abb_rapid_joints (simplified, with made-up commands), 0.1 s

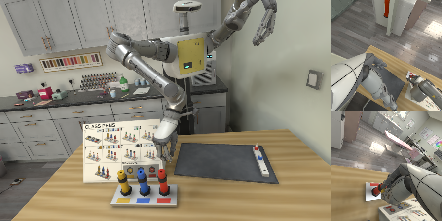R joints 86 72 -110 86 -115 65 -69, 632 -499 169, 0 0 -100, 39 -92 0, 9, tips 16 35 134, 26 59 136, 7 61 135, -12 46 60. L joints 111 2 -31 32 71 -101 81, 693 -204 586, -43 -54 -73, -79 -17 59, 104, tips 9 10 133, 25 -112 135, 6 -113 135, -11 -113 131. Torso joints 894. Base. Camera 1109 -708 593, -83 38 -40, 46 88 -12
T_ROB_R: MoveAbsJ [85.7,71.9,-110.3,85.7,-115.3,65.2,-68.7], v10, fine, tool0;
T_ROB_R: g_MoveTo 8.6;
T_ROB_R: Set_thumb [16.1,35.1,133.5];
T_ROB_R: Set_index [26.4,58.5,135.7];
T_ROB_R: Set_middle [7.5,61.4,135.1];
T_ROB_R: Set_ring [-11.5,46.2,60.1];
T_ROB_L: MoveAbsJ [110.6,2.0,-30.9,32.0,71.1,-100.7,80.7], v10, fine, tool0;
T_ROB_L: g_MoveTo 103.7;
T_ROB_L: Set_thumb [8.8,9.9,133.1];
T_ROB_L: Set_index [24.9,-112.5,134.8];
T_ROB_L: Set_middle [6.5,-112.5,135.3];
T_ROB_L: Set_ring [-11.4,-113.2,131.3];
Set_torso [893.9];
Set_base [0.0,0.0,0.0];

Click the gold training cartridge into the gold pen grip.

T_ROB_R: MoveAbsJ [86.2,77.4,-112.3,85.8,-114.3,62.8,-71.8], v300, fine, tool0;
T_ROB_R: g_MoveTo 0.0;
T_ROB_R: Set_thumb [19.1,59.1,124.5];
T_ROB_R: Set_index [22.7,45.2,130.5];
T_ROB_R: Set_middle [6.2,48.6,128.8];
T_ROB_R: Set_ring [-11.6,46.0,60.4];
T_ROB_L: MoveAbsJ [110.5,2.0,-30.9,32.3,71.0,-100.7,80.8], v20, fine, tool0;
